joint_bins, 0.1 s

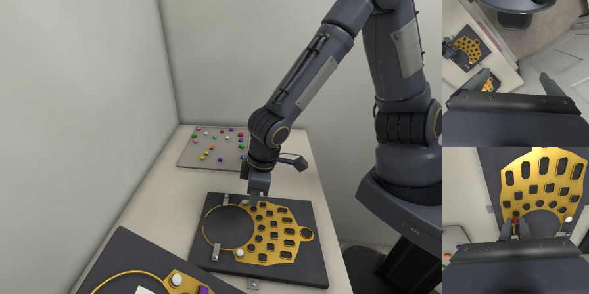R joints 3 24 -24 109 -19 36 38, 411 -387 66, 6 -8 -99, 76 65 0, 15. L joints -42 24 5 55 -17 115 42, 376 31 467, 0 0 -100, 0 100 0, 110. Torso joints 506. Base. Camera 722 -117 518, -50 -65 -57, -77 64 -5

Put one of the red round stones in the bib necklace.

128 128 128 128 128 128 128 0 128 128 128 128 128 128 128 255 128 128 128 128
